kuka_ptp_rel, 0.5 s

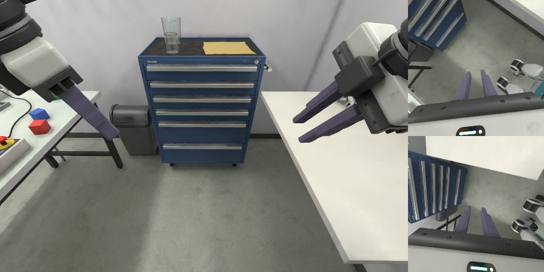R joints 84 49 -44 126 -92 111 -27, 426 -195 1040, 45 14 -88, -88 -8 -46, 30. L joints 136 54 -108 114 116 -81 15, 426 190 1042, 25 -19 -95, -68 -73 -4, 30. Torso joints 270. Base. Head 0 40. Camera 155 0 1249, 76 0 -64, 0 -100 0

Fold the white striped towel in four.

R: PTP_REL {A1 0.02, A2 0.01, A3 0.03, A4 0.05, A5 0.04, A6 0.02, A7 0.05}
L: PTP_REL {A1 0.04, A2 0.03, A3 0.02, A4 0.06, A5 0.01, A6 -0.02, A7 0.03}
SET_base({forward 152.1, left 0.0, turn_left 0.00})
